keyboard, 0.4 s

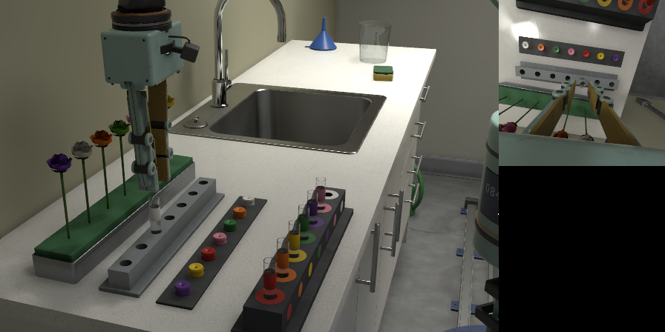R -158 412 987, 2 100 1, -30 1 -95, 34. Base. Camera 562, 0 38 93, 100 0 0

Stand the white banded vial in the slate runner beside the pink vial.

> a1 f5
